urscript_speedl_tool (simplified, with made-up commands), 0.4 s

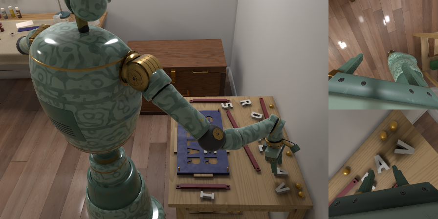R 421 1009 787, 21 97 -14, -56 0 -83, 51. L -456 982 1428, 0 100 0, 84 0 -54, 110. Base. Camera 1055, -3 65 76, 100 5 0

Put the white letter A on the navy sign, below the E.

right: speedl(in_tool([0.000, -0.002, 0.006, 0.00, 0.00, 0.00]), a=5)
right: rq_move(137)
left: speedl(in_tool([0.000, 0.000, 0.000, 0.00, 0.00, 0.00]), a=5)
left: rq_move(0)
set_base([0.000, 0.000, 0.000])
